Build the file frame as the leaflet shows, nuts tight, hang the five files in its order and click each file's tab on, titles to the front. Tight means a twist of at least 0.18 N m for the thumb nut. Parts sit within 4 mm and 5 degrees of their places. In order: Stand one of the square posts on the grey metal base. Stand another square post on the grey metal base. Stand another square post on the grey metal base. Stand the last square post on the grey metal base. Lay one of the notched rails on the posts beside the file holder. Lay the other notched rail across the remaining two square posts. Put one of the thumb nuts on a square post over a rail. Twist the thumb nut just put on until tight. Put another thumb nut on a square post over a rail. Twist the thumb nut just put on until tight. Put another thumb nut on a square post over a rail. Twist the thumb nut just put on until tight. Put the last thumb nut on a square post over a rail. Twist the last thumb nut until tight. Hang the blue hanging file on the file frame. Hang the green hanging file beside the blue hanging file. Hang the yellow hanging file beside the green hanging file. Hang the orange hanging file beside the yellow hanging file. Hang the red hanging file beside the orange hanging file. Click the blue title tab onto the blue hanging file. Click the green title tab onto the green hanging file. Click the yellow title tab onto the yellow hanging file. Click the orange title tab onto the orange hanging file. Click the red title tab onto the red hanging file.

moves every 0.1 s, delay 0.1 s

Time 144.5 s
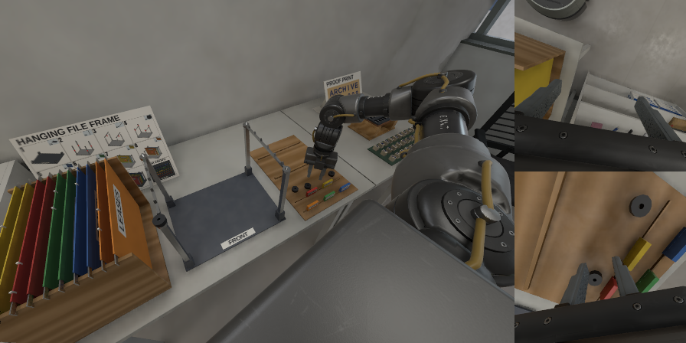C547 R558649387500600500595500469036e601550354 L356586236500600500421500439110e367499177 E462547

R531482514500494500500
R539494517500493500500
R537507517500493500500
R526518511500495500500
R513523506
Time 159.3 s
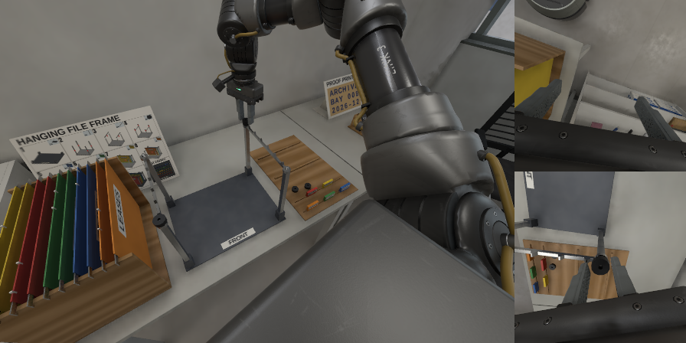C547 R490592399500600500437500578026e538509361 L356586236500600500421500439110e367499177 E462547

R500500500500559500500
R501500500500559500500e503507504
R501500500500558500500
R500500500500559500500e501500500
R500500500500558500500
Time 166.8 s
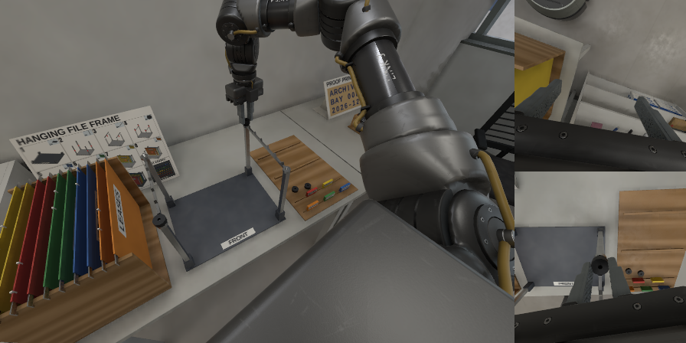C547 R490592399499600500591501541024e540513363 L356586236500600500421500439110e367499177 E462547

R500500500500559499500
R500500500500560500500e499499500
R500500500500558500500
R501500500500558500500e499498499
R501500500500558500500e499498499
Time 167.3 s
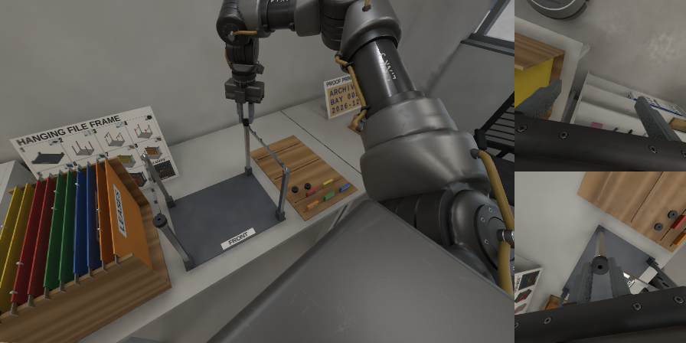C547 R490592399500600500587500452024e539512363 L356586236500600500421500439110e367499177 E462547

R501500500500558499500e498498499
R500500500500559499500e498501500
R500500500500559500500e498500500
R500500500500558500500e499501500
R500500500500559500500e499500500
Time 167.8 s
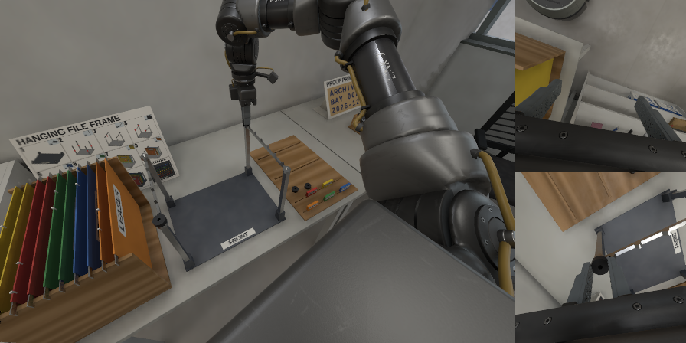C547 R490592399500600500505500400024e539512363 L356586236500600500421500439110e367499177 E462547

R500500500500559500500e500500500
R501500500500558500500e500499500
R501500500500559500500e500501501
R500500500500558500500e500500500
R500500500500559500500e500501500
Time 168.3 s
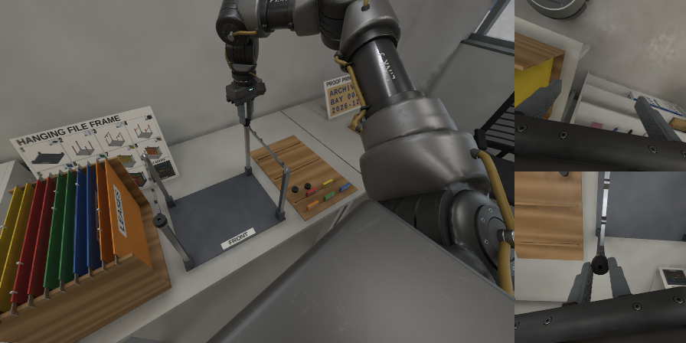C547 R490592399500600500417500445024e539512363 L356586236500600500421500439110e367499177 E462547

R500500500500555500500
R501500500500536500500
hold
hold
hold
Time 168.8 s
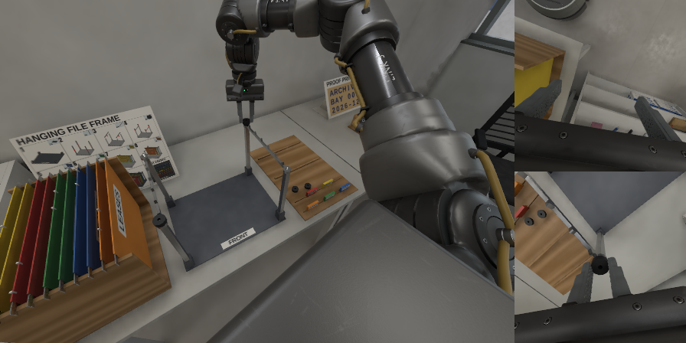C547 R490592399500600500400500493024e539513364 L356586236500600500421500439110e367499177 E462547

R500500499500478500515
R500500500500455500509e497491496
R500500500500443500500
R500500500500442500500
R500500500500442500500e496490495
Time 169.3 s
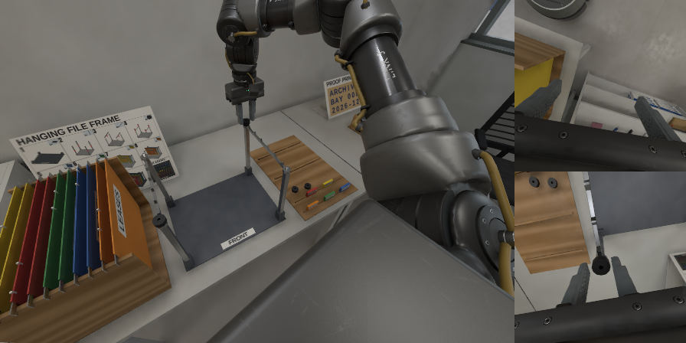C547 R490592399500600500428500431033e539510362 L356586236500600500421500439110e367499177 E462547

R500500500500441500500e498493496
R500499500501442500500
R500500500500442500500e501500500
R500500500500441500500
R500501500500442500500e501501501
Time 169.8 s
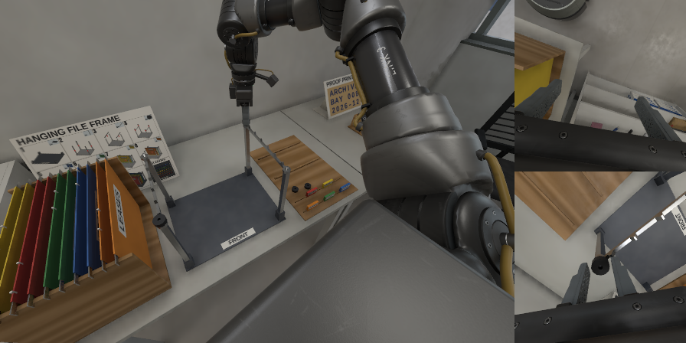C547 R490593399500600500532500405033e538508361 L356586236500600500421500439110e367499177 E462547

R500499500500442500500e502502501
R500500500500442500500
R500500500500441500500e501501500
R500500500500441500500
R501500500500442500500e502501500
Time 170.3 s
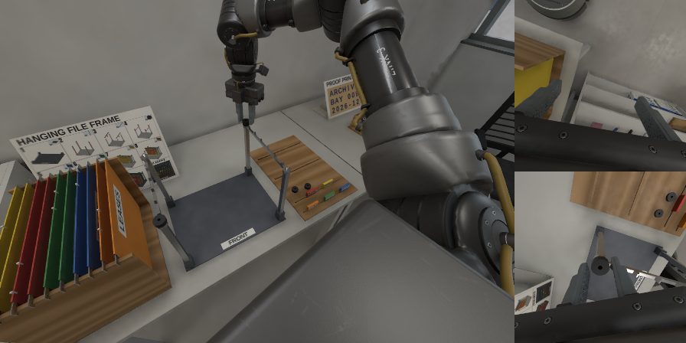C547 R490593399500600500595500468033e538508361 L356586236500600500421500439110e367499177 E462547

R500499500500442500500
R500500500500441500500e502502501
R500499500500442500500e502502501
R501500500500442500500
R500500500500442500500e501500500
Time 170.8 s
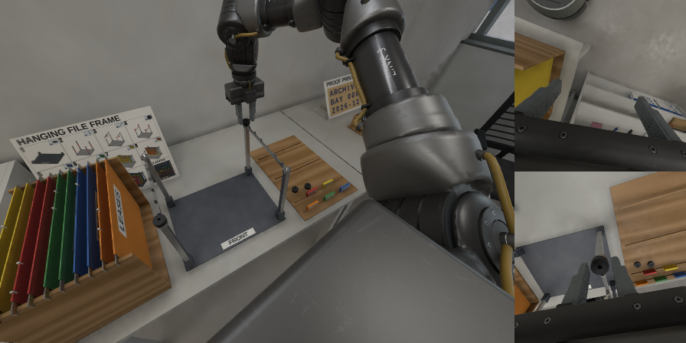C547 R490592399500600500570500572033e538508361 L356586236500600500421500439110e367499177 E462547

R500500500500442500500
R500500500500442500500e501502501
R500500500500442500500
R500500500499442500500e500502501
R500499500500442500500
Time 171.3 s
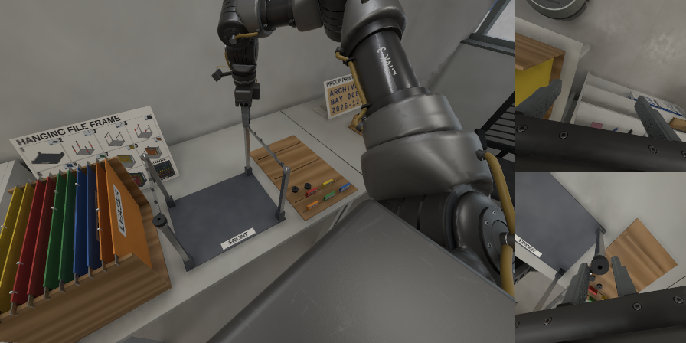C547 R490592399500600500476500597033e538508361 L356586236500600500421500439110e367499177 E462547

R500500500500442500500e501502501
R500500499500441500500
R501500499499445500500
R500499500500464500500
hold
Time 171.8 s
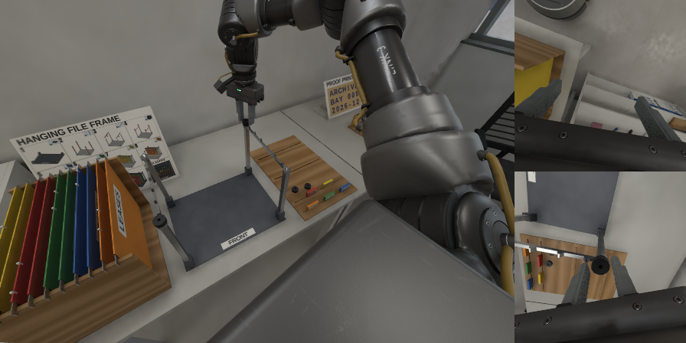C547 R490592399500600500413500549033e538507360 L356586236500600500421500439110e367499177 E462547

R500500500
hold
hold
R500500500500523500481
R500500500500545500500
R500500500500558500500
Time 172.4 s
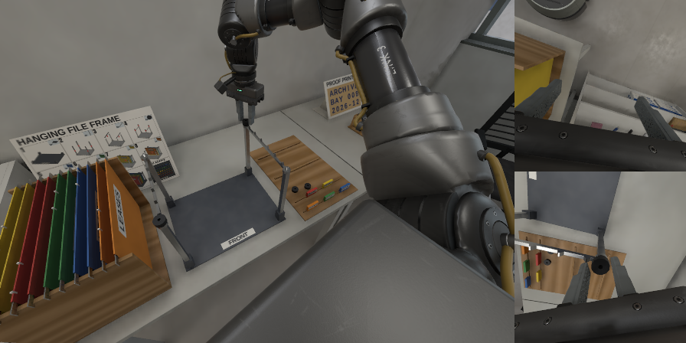C547 R490592399500600500437500578026e538508361 L356586236500600500421500439110e367499177 E462547

R500500500500558500500
R500500500500558500500
R500500500500557500500e502507503
R501500500500559500500e501502501
R500500500500558500500
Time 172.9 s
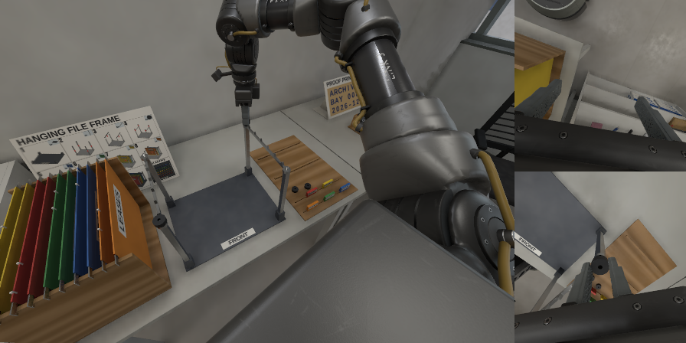C547 R490592399500600500524500597025e539512363 L356586236500600500421500439110e367499177 E462547

R500500500500558500500e500500500
R500500500500559500500e500499499
R500500500500558500500e500497499
R500500500500559500500
R500500500500558500500e500499500
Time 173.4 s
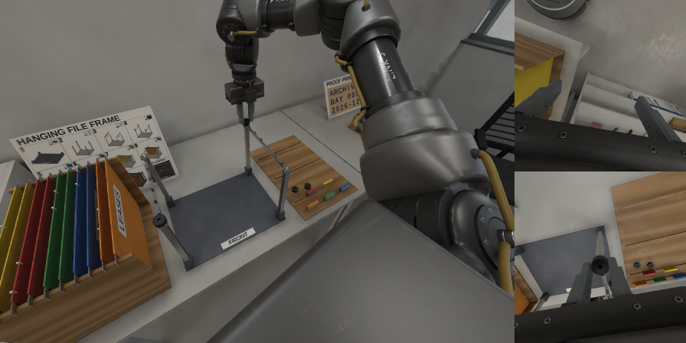C547 R490593399500600500598500520025e539513363 L356586236500600500421500439110e367499177 E462547

R501500500500558500500
R501500500500558500500e499498499
R501500500500560500500
R500500500500558499500e498499499
R500500500500559499500e498499499
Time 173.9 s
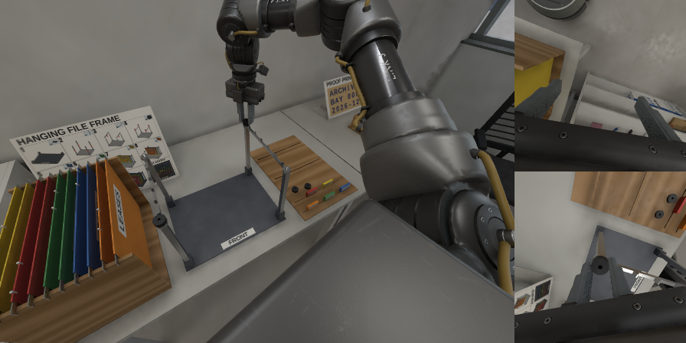C547 R490592399500600500575500434025e540513363 L356586236500600500421500439110e367499177 E462547

R500500500500558500500e498497499
R501500500500559500500e500500500
R501500500500558500500e500500500
R500500500500558500500e499501500
R500500500500559500500e499499500
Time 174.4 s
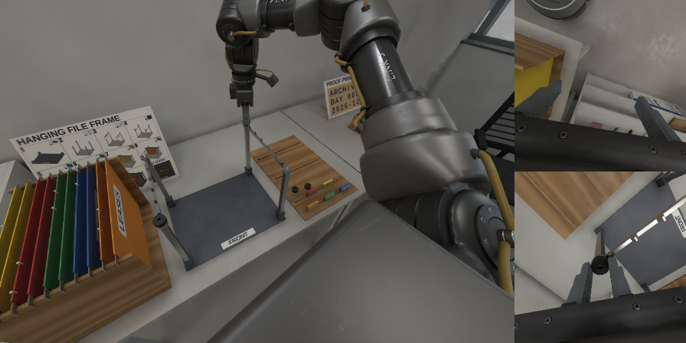C547 R490592399500600500484500401025e539512363 L356586236500600500421500439110e367499177 E462547

R500500500500559500500
R500500500500559500500e500499500
R501500500500558500500
R501500500500557500500e499498499
R501500500500555500500
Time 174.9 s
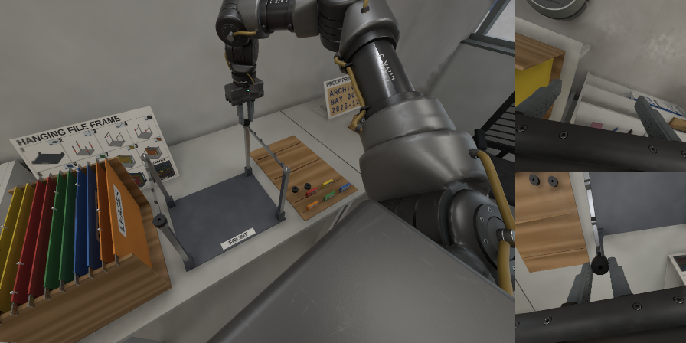C547 R490593399500600500407500463025e539513363 L356586236500600500421500439110e367499177 E462547

R500500500500535500500
R500500500500515500500
hold
hold
R500500499500477500514e498493497
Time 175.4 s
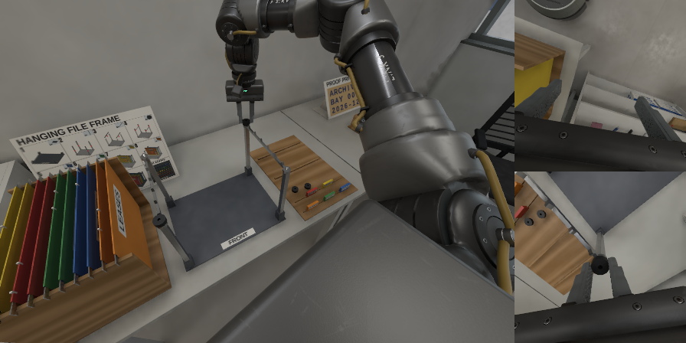C547 R490592399500600500400500494025e539514364 L356586236500600500421500439110e367499177 E462547

R500500500500454500508
R500500500500442500500
R501500500500442500500
R500500500500441500500
R500500500500441500500
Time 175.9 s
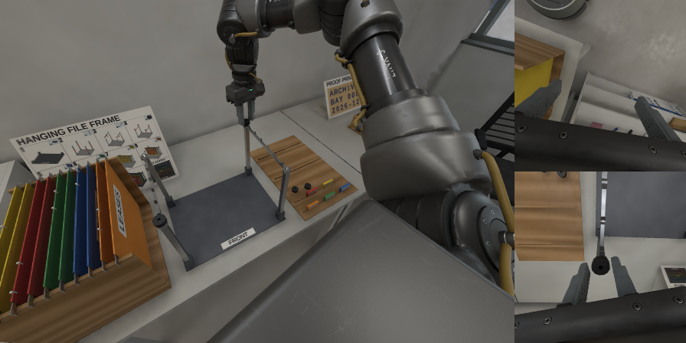C547 R490593399500600500444500417033e538509362 L356586236500600500421500439110e367499177 E462547

R500499500500442500500e499498499
R500499500500441500500
R501500500500442500500e501500500
R500500500500442500500
R500500500500442500500e502502501
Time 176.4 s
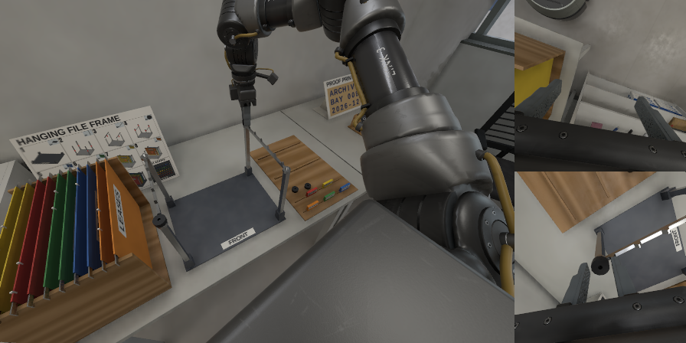C547 R490593399500600500541500409033e538508361 L356586236500600500421500439110e367499177 E462547

R500500500500441500500
R501500500500442500500e502502501
R500500500500441500500
R500500500500442500500e502501500
R500499500500441500500e502502501
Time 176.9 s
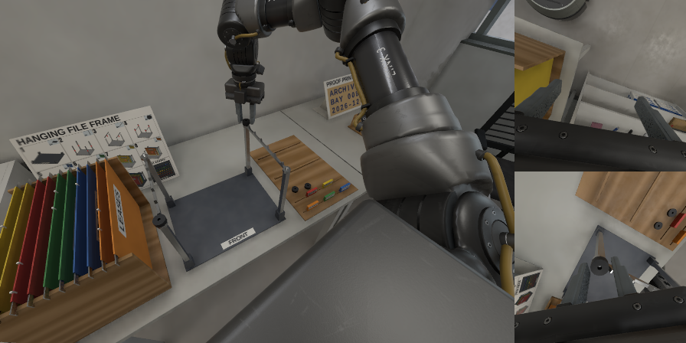C547 R490592399500600500599500488033e538508361 L356586236500600500421500439110e367499177 E462547

R500500500500441500500
R500500500500442500500e501500500
R500500500500442500500
R500500500500442500500e502502501
R500500500500442500500
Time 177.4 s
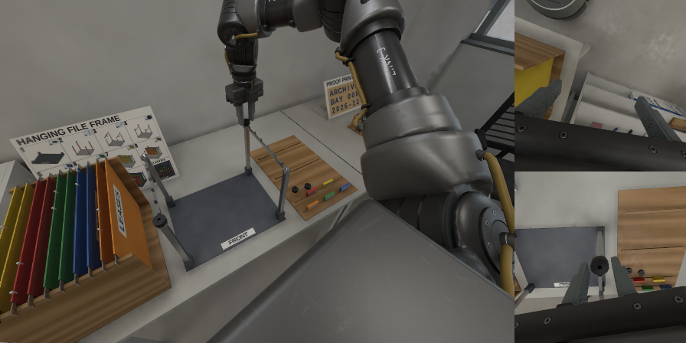C547 R490593399500600500561500579033e538508361 L356586236500600500421500439110e367499177 E462547

R501500500499442500500e501502501
R500499500499441500500
R500500500500441500500e501501500
R500500500500442500500e501501500
R501500499500442500500
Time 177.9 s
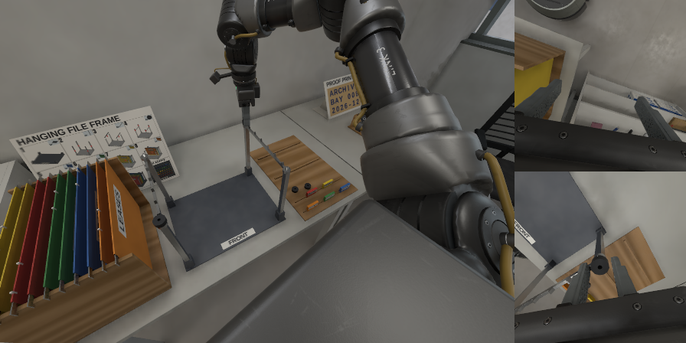C547 R490593399500600500465500594033e538509361 L356586236500600500421500439110e367499177 E462547

R500500500500442500500
R500500500500445500500e498496498
R500500499499464500500
R500499500499485500500
R500500500500497500500
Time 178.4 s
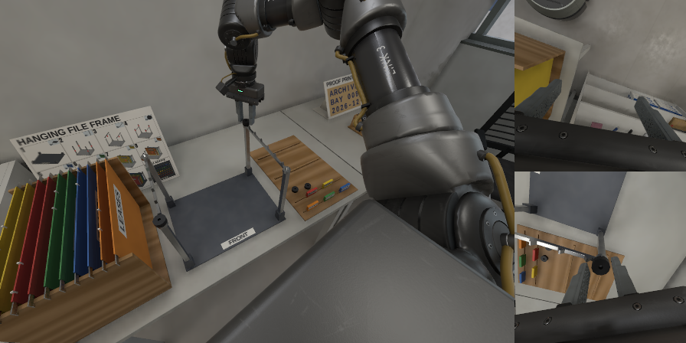C547 R490593399500600499411501546033e537507360 L356586236500600500421500439110e367499177 E462547

hold
R500500500
R500499500500512500481
R500500500500533500500
R500500500500550500500
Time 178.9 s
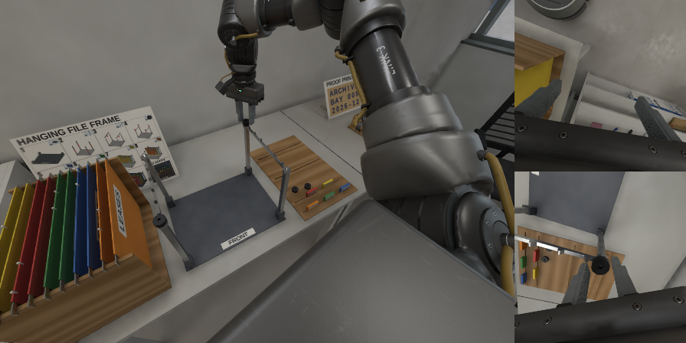C547 R490593399500600500428500570027e538508361 L356586236500600500421500439110e367499177 E462547

R501501500500557500500
R501500500500558500500
R500500500500557500500
R500500500500556500500e501503501
R500500500500557500500
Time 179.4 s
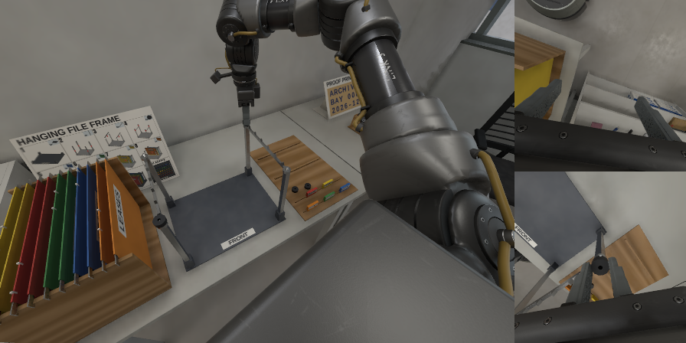C547 R490593399500600500510500600026e539512363 L356586236500600500421500439110e367499177 E462547

R501500500500557500500e499499500
R500500500500558500500
R500500500500557500500e500498499
R501500500500556500500
R500500500500556500500e499497499
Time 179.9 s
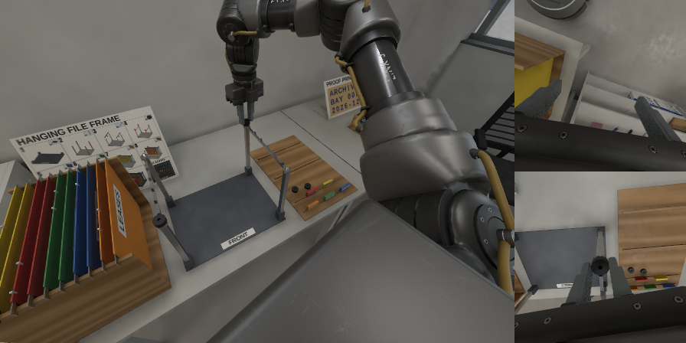C547 R490592399499600500589501545026e540513363 L356586236500600500421500439110e367499177 E462547

R500500500500557500500
R500500500500558499500e498497498
R501500500500557500500
R501500500500556500500e499498499
R501500500500557500500
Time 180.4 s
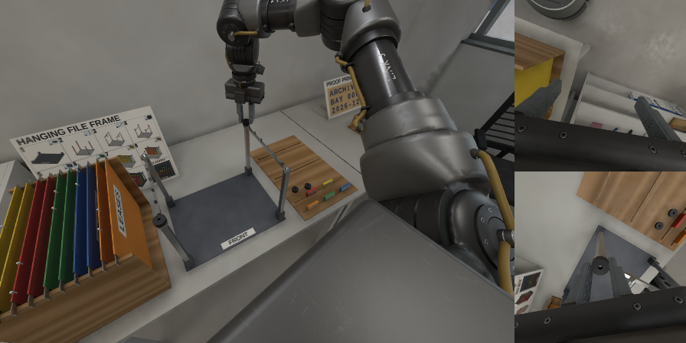C547 R490592399499600500587501450026e540513363 L356586236500600500421500439110e367499177 E462547

R500500500500557499500e498497498
R500500500500557499500
R500500500500557500500e498497499
R500500500500557500500
R500500500500553500500e498500500
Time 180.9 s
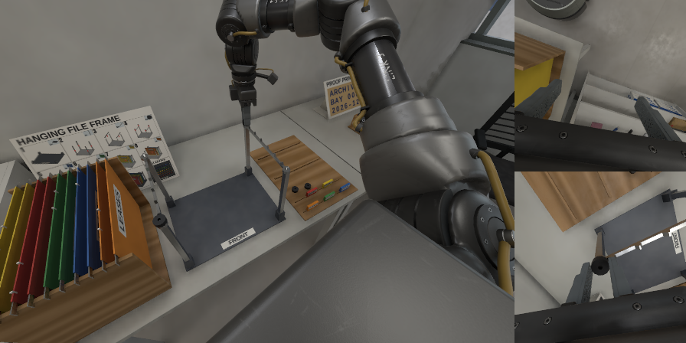C547 R490593399500600500496500400026e539512363 L356586236500600500421500439110e367499177 E462547

R500500500500548500500e500499499
R500500500500542500500
R501500500500540500500e500498499
R501500500500534500500
R501500500500524500500
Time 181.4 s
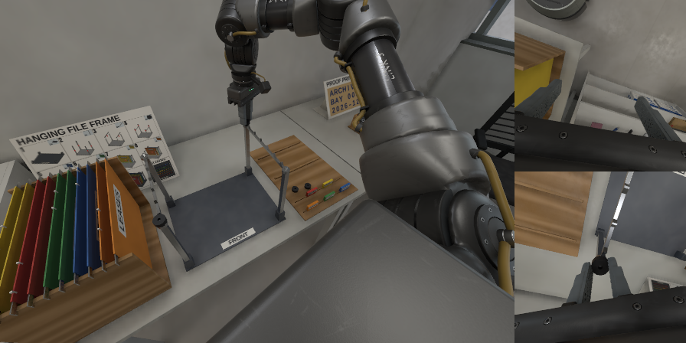C547 R490593399500600500438500421024e539512363 L356586236500600500421500439110e367499177 E462547

R500500500500517500500
R500500500500495500500
hold
hold
hold
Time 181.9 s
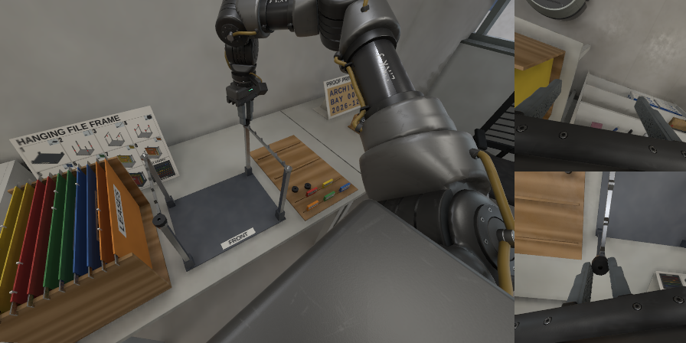C547 R490592399500600500435500424024e539512363 L356586236500600500421500439110e367499177 E462547

hold
R501500500500499500515
R501500500500499500512
hold
hold
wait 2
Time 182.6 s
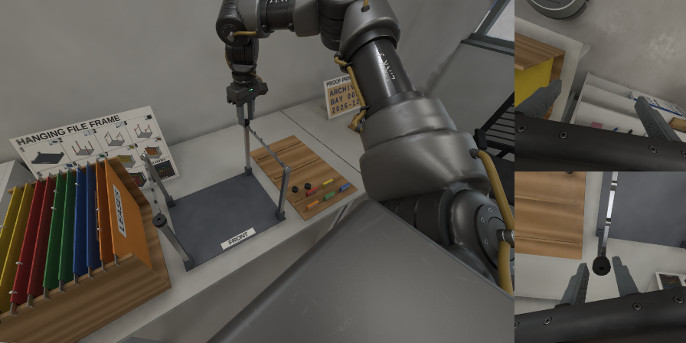C547 R490593399500600500436500423036e539512363 L356586236500600500421500439110e367499177 E462547

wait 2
R500499500 L500499500
R500496500e499495499 L500496500e500496500
R500491500e499490499 L500491500e500491500
R500486500e500485500 L500486500e500486500
R500481500e500481500 L500481500e500481500
R500476500e500478500 L501476500e501478500
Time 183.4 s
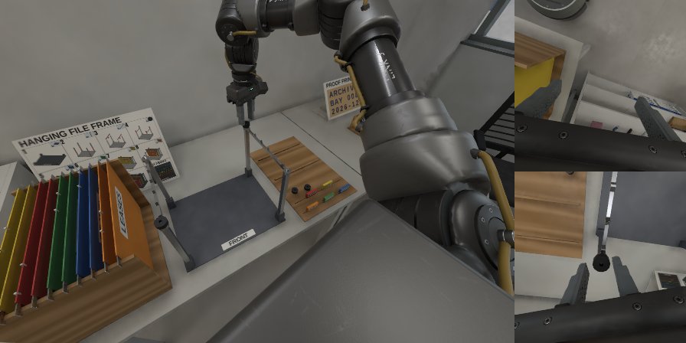C547 R490592399500600500436500423036e539511363 L356585236500600500421500439110e367498177 E462547

R500472500e500475499 L501472500e502476499
R500474499e500476499 L500474500e501476499
R500476499e500476500 L500476499e501476500
R500478500e500478500 L500478499e500477500
R500477501e500477500 L500477500e500477500
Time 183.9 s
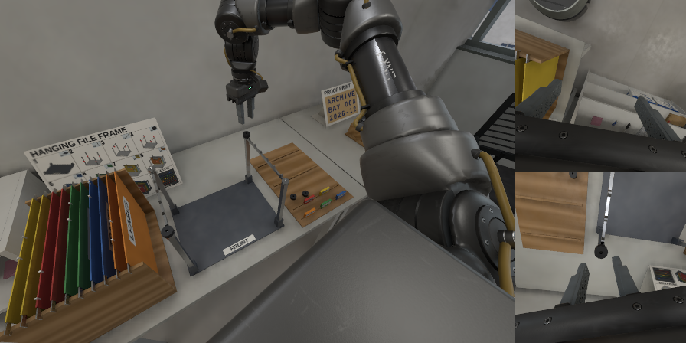C547 R490591399500600500436500423036e539510363 L356584236500600500421500439110e367497177 E462547

R500477500e500478500 L500478500e500478500
R500479499e500478500 L500479500e500479500
R500479499e500479500 L500479500e500479500
R500479500e500479500 L500478500e500479500
R500478501e500479500 L500478500e500478500
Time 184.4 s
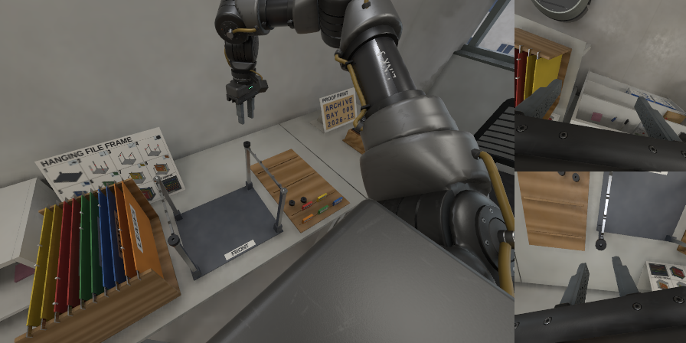C547 R490591399500600500436500423036e539510363 L356584236500600500421500439110e367497177 E462547

R500478500e500478500 L500478500e500478500
R501479500e500479500 L500480500e500479500
R500480500e500479500 L500480500e499480500
R500478500e500478500 L500478500e500478500
R500479499e500479500 L500479500e500478500
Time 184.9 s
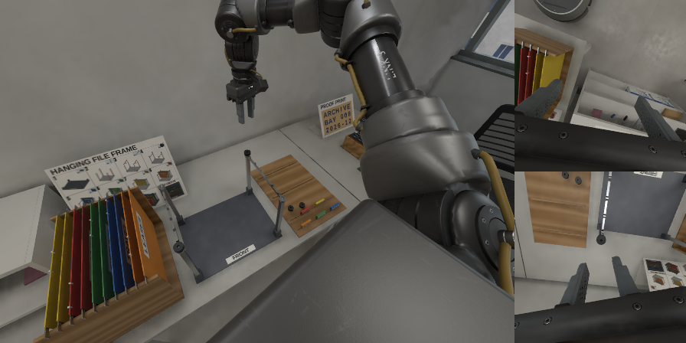C547 R490591399500600500436500423036e539510363 L356584236500600500421500439110e367497177 E462547

R500479500e501479500 L500479500e500479500
R501479500e500479500 L501479500e500479500
R500478500e500478500 L501478500e500479500
R500478500e500479500 L500479500e500479500
R500479500e500479500 L500479500e500479500
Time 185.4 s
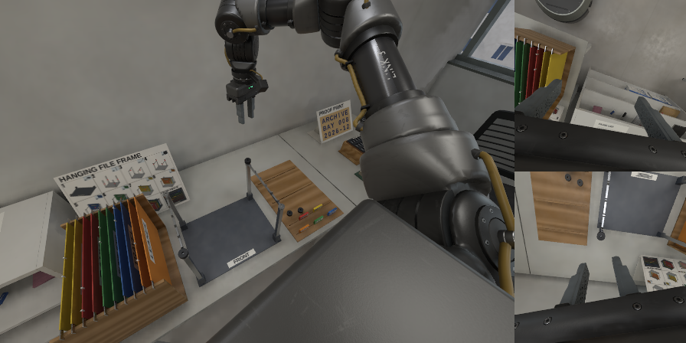C547 R490591399500600500436500423036e539511362 L356584236500600500421500439110e367498177 E462547

R500480500e500479500 L500480500e500479500
R500484500e501481501 L500483500e498481500
R500488500e501485502 L500488500e497485500
R500494500 L500493500
R500498500
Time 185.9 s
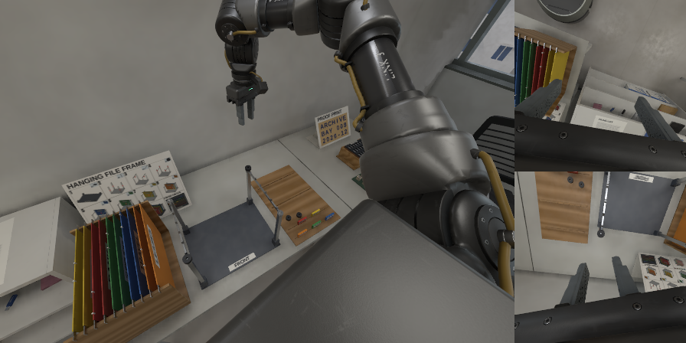C547 R490593399500600500436500423036e539512363 L356586236500600500421500439110e366499177 E462547

hold
L500499500
hold
hold
R510509495500493500500
R521519489500484500500
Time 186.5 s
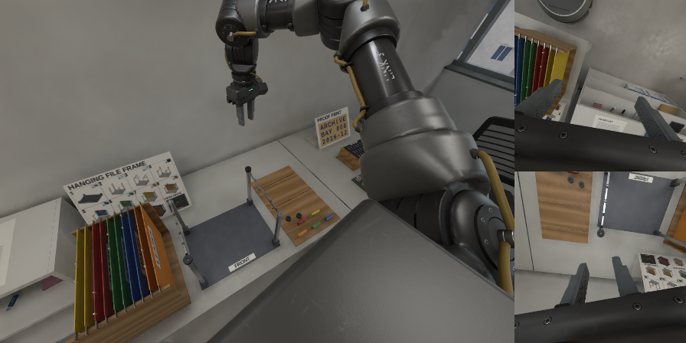C547 R490593399500600500437500423036e540512363 L356586236500600500421500439110e367499177 E462547

R532529484500476500500
R538533482500472500500
R541536480499470500500
R540537479499470500500
R539537479500470500500e543524501
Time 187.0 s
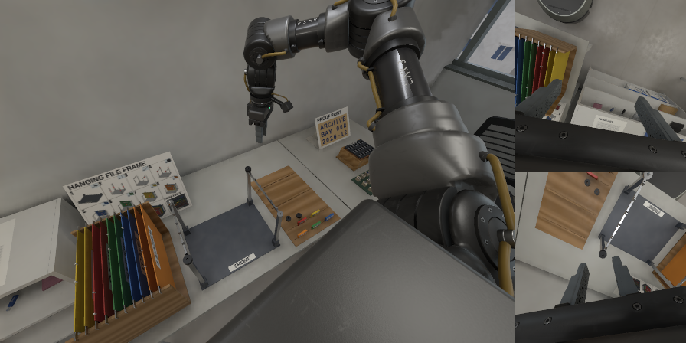C547 R509610389501600500482500402036e561520365 L356585236500600500421500439110e366499177 E462547

R539538479500469501500e543527499
R539537480499470500500e542532498
R540539481499469500500e538533496
R538541483500468500500e537534494
R536544485500468500500e532536493
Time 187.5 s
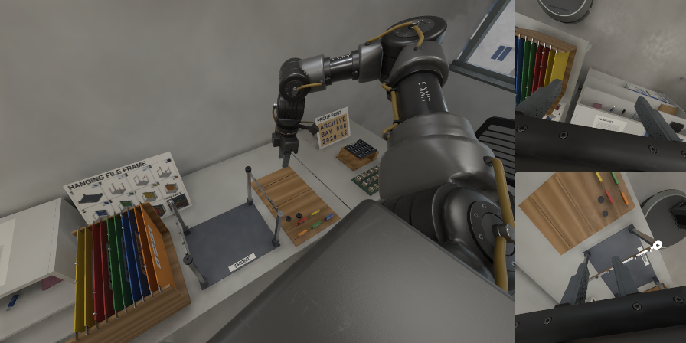C547 R527628380500600500530500405036e581535364 L356586236500600500421500439110e367499177 E462547

R531547488500467500500e527537493
R527549492500467500500e522536493
R524552496500467500500e515534494 Le500502500
R520553499500468500500e507530496
R516555502500468501500e498526500
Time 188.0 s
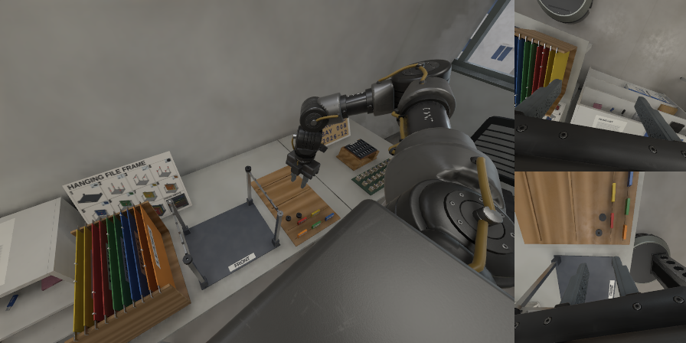C547 R542656376501600500580499441036e590553361 L356585236500600500421500439110e367499177 E462547

R513557504500469501500e494528501
R511556506501469501500e490529502
R511557506501469500500
R510556506501470501500
R509555506500471501500e483534500
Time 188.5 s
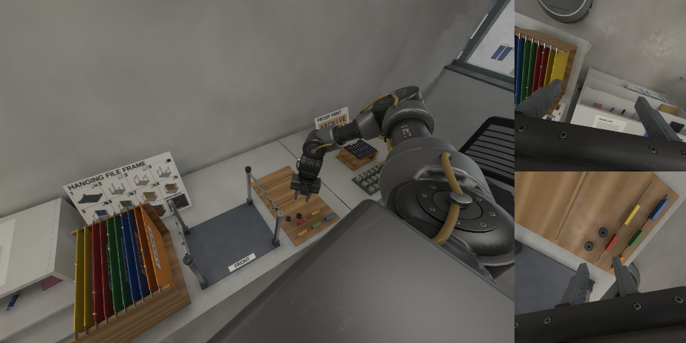C547 R548682378501600500599499485036e584567362 L356586236500600500421500439110e366499177 E462547

R507552505500476501500e483535498
R504547504501482500500
R502539502501490500500
R501532501501495500500
R499518500
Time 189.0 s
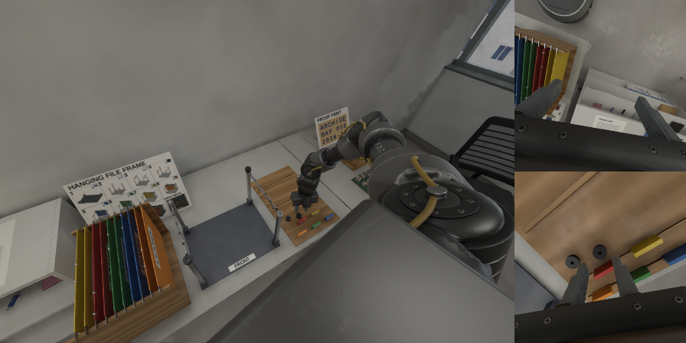C547 R551706380501600499598500518036e575583361 L356586236500600500421500439110e366499177 E462547

R499506500
R500500500500500501500
hold
R500500500500500500500
R500503501500499500500
